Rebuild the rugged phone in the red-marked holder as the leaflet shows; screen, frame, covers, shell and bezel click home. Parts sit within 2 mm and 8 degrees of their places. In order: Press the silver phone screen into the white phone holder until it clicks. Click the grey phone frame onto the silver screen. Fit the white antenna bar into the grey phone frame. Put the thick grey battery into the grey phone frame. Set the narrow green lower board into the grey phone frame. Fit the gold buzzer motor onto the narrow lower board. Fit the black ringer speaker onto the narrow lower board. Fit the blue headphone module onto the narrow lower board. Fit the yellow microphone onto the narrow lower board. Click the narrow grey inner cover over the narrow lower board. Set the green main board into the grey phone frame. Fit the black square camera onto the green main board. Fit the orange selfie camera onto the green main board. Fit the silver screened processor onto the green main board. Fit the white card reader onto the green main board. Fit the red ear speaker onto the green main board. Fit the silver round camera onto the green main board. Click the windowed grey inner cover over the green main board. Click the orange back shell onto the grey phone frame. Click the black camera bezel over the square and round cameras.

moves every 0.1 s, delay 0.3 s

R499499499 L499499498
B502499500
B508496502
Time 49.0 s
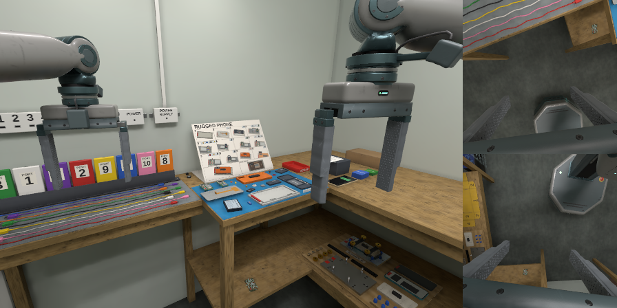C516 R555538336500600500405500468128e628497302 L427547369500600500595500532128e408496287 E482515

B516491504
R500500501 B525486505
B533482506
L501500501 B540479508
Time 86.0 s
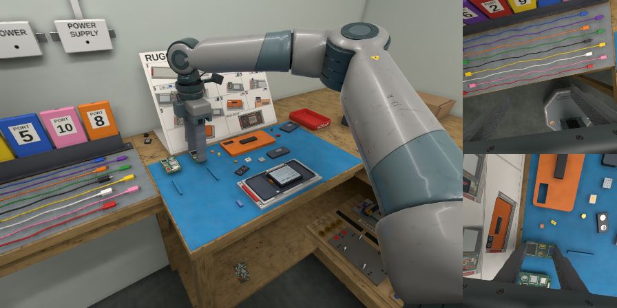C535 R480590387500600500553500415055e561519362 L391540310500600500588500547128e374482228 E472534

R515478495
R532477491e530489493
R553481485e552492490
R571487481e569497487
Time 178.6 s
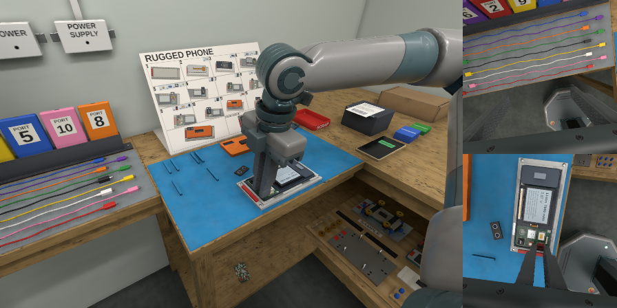C535 R522587346496600507552508415015e609518347 L391540311500600500588500547128e374482228 E472534

hold
R500500499
hold
hold
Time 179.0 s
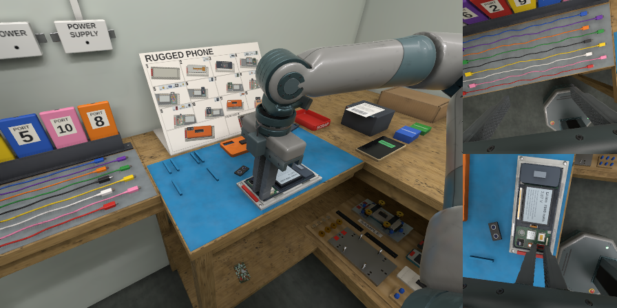C535 R522589346496600507552508415015e609519347 L391540311500600500588500547128e374482228 E472534

R500500499500500500510
R500500499500500500503
R500496499
R500489499
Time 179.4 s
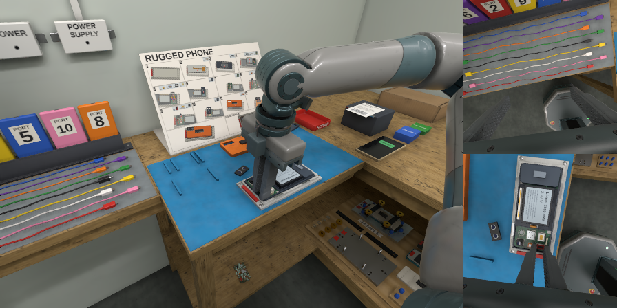C535 R522589346496600507552508415015e609518347 L391540311500600500588500547128e374482228 E472534

R502482507
R505481520
R509485540499500500500
R514490559498500499500e506510500
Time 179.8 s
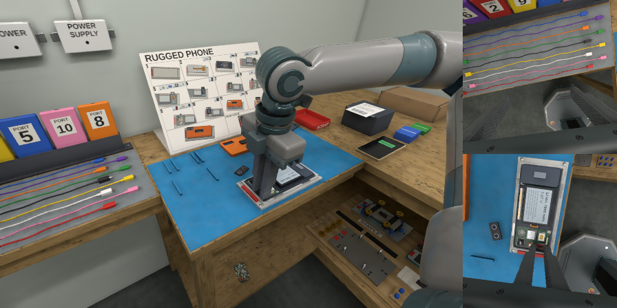C535 R522587346496600507552508415018e609518347 L391540311500600500588500547128e374482228 E472534

R517495574e503511502
R519498581498500498500e498510505
R520499584e493509508
R521499585499500498500e486506511
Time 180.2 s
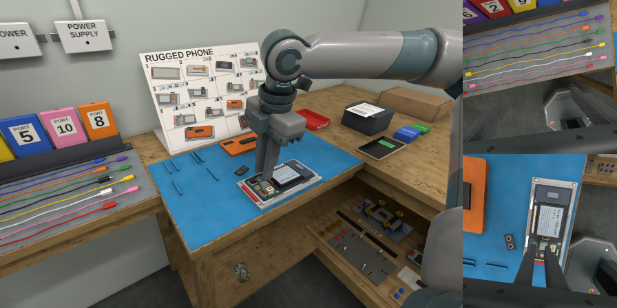C535 R524583359496600505552506415018e611519346 L391540311500600500588500547128e374482228 E472534

R521500585e481504513
R521500585500500498500e475502515
R520500585500499498500
R520499585
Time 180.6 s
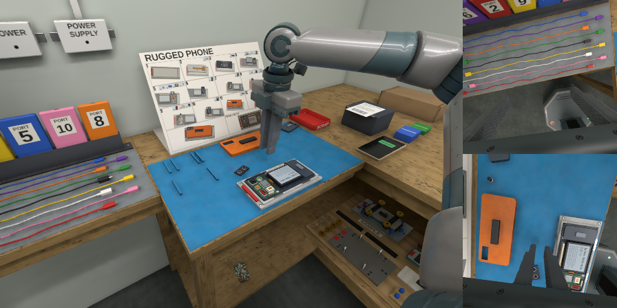C535 R529582381497600503553504415018e610522348 L391540310500600500588500547128e374482228 E472534

R518504578500500499500
R515512567500500499500
R511515549
R507512529
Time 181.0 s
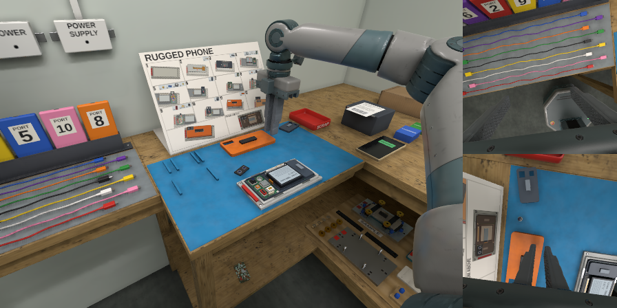C535 R537583411499600500553501415018e601523353 L391540310500600500588500547128e374482228 E472534

hold
hold
hold
hold
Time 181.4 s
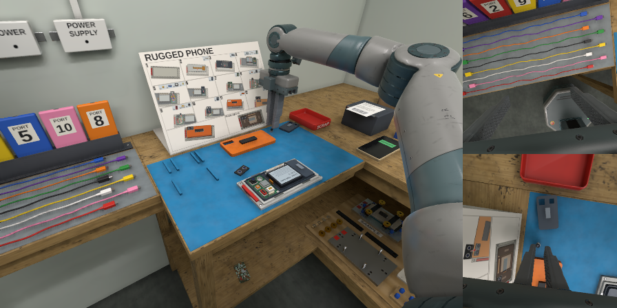C535 R540587426499600499553499415018e591526358 L391540310500600500588500547128e374482227 E472534

hold
hold
hold
R499498499
hold
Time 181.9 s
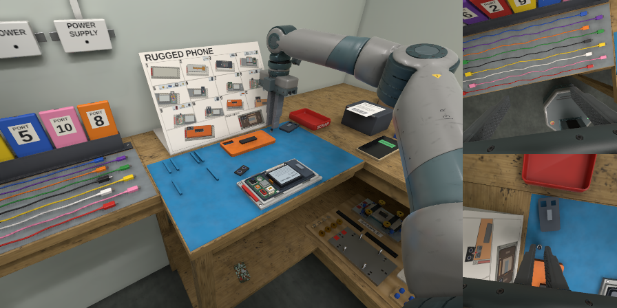C535 R540587427500600500553500415018e591526358 L391540310500600500588500547128e374482227 E472534

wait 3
R500500499500492500500e496498501
R500502499500484500500
R500504499500477500500
R500504499500476500500
R500505500500482500500
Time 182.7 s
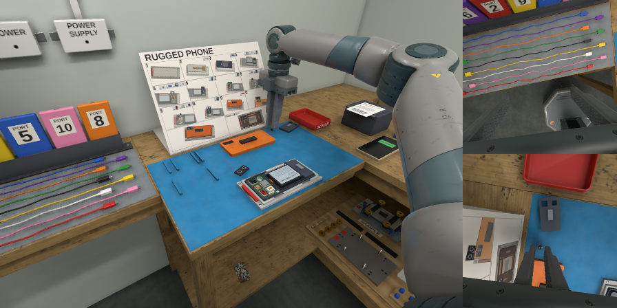C535 R540587427500600500556500417018e591526358 L391540310500600500588500547128e374482227 E472534

R500505499
R500506499
R500506499
R500504499
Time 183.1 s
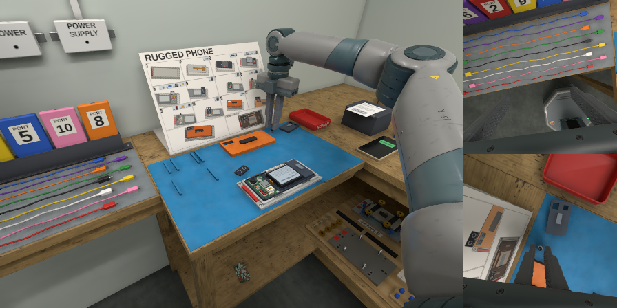C535 R540589427500600500574500432018e591527358 L391540310500600500588500547128e374482227 E472534

R500502499500500500482
hold
hold
hold
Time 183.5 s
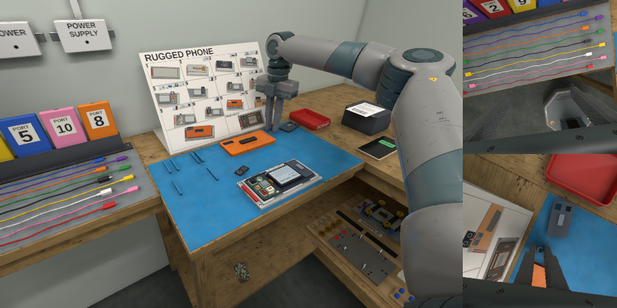C535 R540591427500600500575500434018e591528359 L391540310500600500588500547128e374482227 E472534

R500497499
R500488499
R499479496
R496472484501501500500
R492472468501503500500e512483491
R487477447500506500500
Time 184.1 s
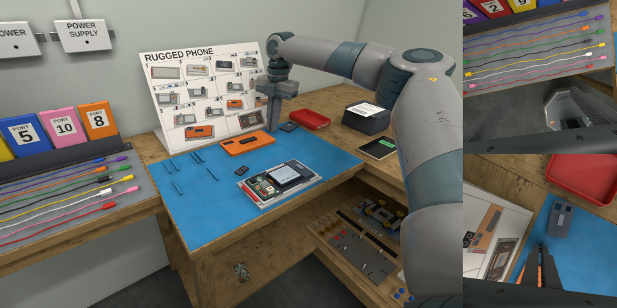C535 R540591427500600500575500434006e591528359 L391540310500600500588500547128e374482227 E472534

R482484431499508500500
R480491419499510500500
R478496414499511500500
R478498412499511500500e521494487
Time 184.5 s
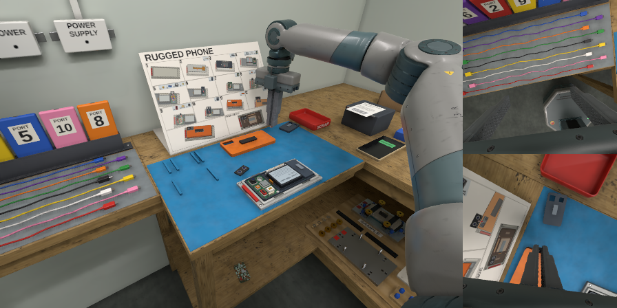C535 R538583420500600501573501432006e595524356 L391540310500600500588500547128e374482227 E472534

R478499412498511500500e515492489
R478499412498510500500e509490491
R478501414498510500500e504490494
R481507423498509500500e500492497
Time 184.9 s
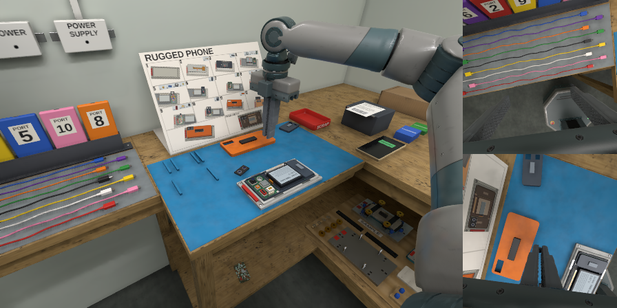C535 R533581399500600502566501425006e604522351 L391540310500600500588500547128e374482228 E472534

R485512437499508500500
R490511459
R495507477
hold
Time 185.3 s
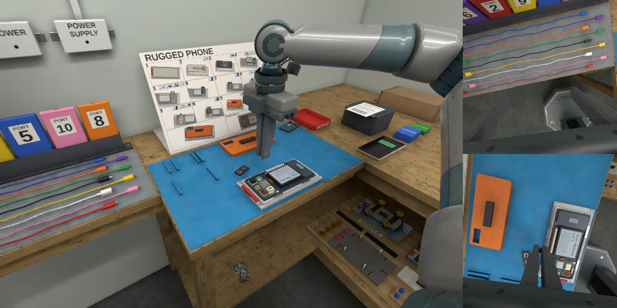C535 R525581369500600501557501418006e607518348 L391540310500600500588500547128e374482228 E472534

hold
hold
hold
R500504500
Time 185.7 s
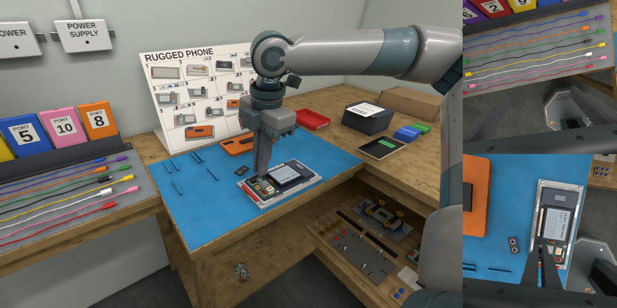C535 R522584359500600501553500415006e607518348 L391540310500600500588500547128e374482228 E472534

R500508500
R500509500
R500507500
R500505499
R500504499
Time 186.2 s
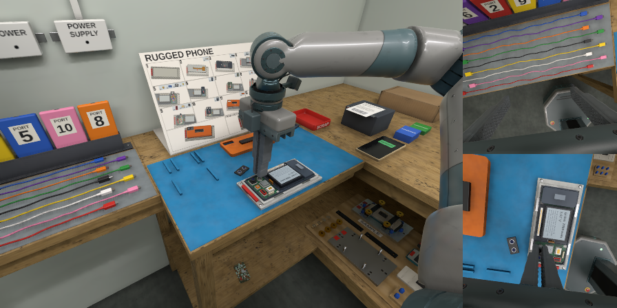C535 R522585359500600500553500415006e606518348 L391540310500600500588500547128e374482228 E472534

hold
hold
hold
hold
